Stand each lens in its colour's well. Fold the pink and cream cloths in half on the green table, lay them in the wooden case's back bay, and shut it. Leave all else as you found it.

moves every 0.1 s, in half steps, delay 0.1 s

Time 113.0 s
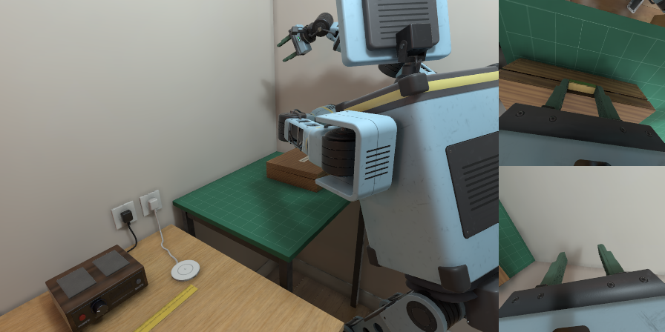C521 R535499588432543559468410528059e635513530 L589621541486598513433500425050e533560491

L499508501497498497500
L499510501
hold
hold
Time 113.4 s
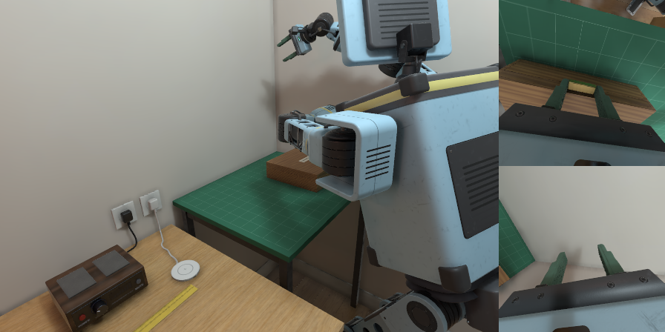C521 R535499588432543559468410528059e635513530 L589621541487598512433501425050e533560491

L499498501500500500500
hold
hold
hold
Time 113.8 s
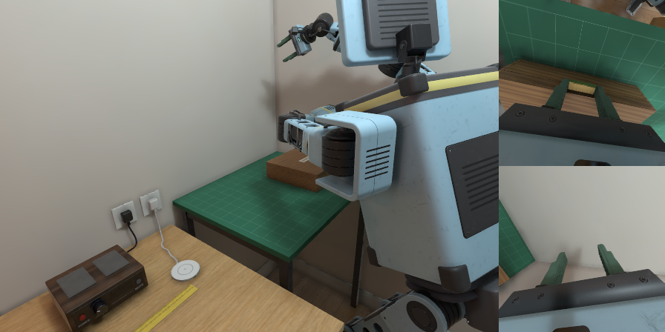C521 R535500588432543559468410528059e635513530 L589621541488598512433501425050e532560491

L500496500
hold
hold
hold
L500496500500500500500
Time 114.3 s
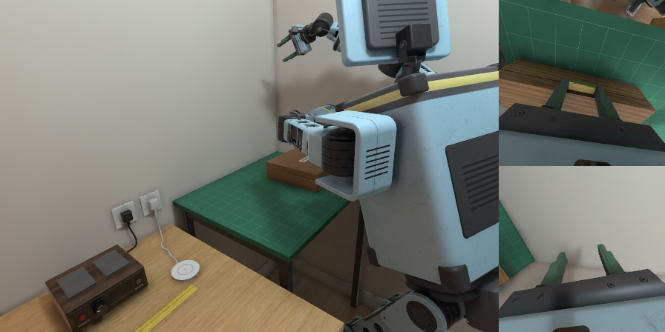C521 R535499588432543559468410528059e635513530 L589621541488599512433501425050e532560491

hold
hold
hold
L500502500501500501520
hold
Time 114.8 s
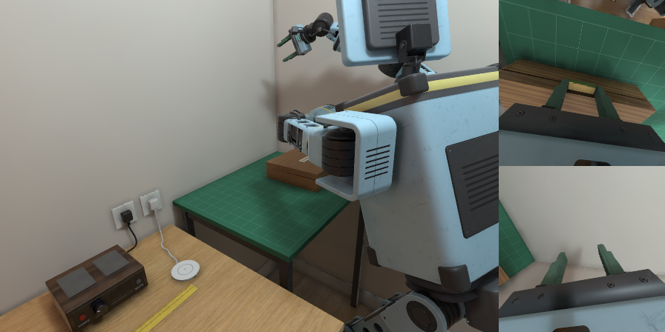C521 R535499588432543559468410528059e635513530 L589620541488599512433501425052e532560491

hold
hold
hold
L501500499500498500500
L501498499
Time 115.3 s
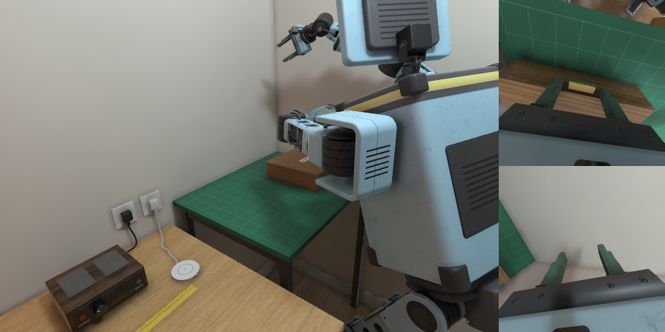C521 R535500588432543559468410528059e635513530 L589620541488598512433501425070e532560491

L504480496499498501500
L508458491
L504438484
L495428476
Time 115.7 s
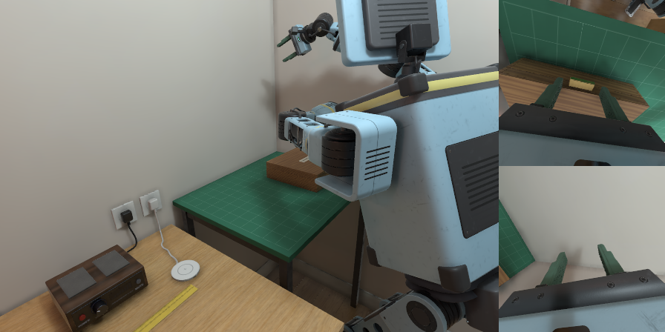C521 R535500588432543559468410528059e635513530 L590616540487598511434500425070e533558491

L484424468
L474426464
L470434462
L471446467
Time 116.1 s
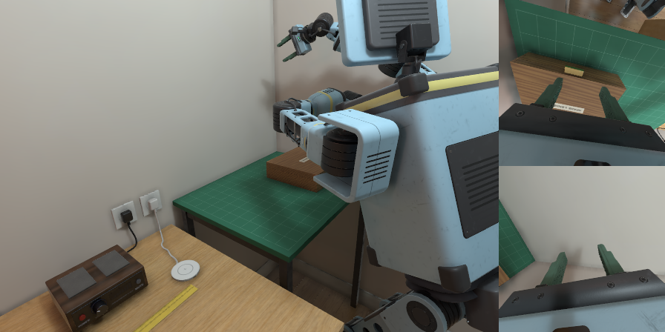C521 R535499588432543559468410528059e635513530 L587600534487598512434500424070e527549489

L477462475
L486474483
L494488492
hold
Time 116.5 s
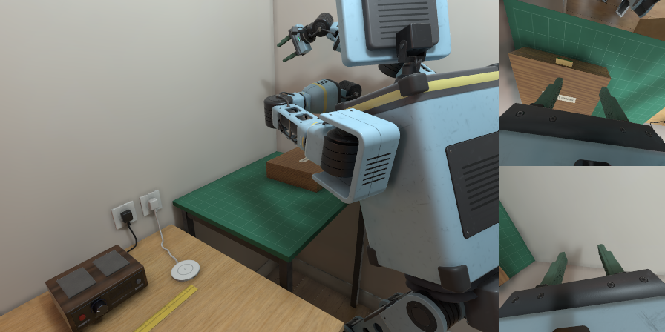C521 R535500588432543559468410528059e635513530 L582590528487598512434500425070e521544487

hold
hold
hold
hold
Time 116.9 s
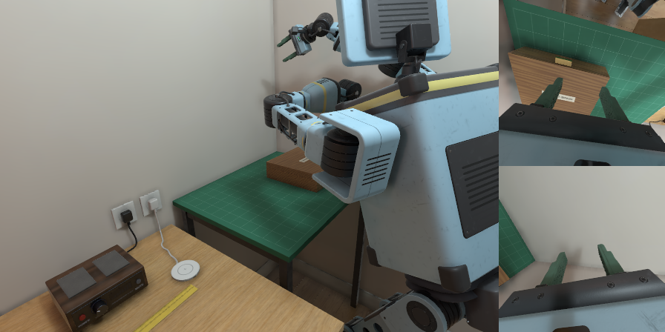C521 R535500588432543559468410528059e635513530 L582590528487599511435500424070e521544487

hold
hold
hold
hold
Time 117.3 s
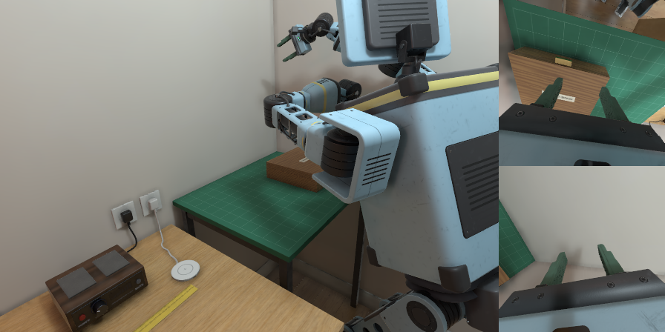C521 R535499588432543559468410528059e635513530 L582590528487599511435500424070e521544487

done
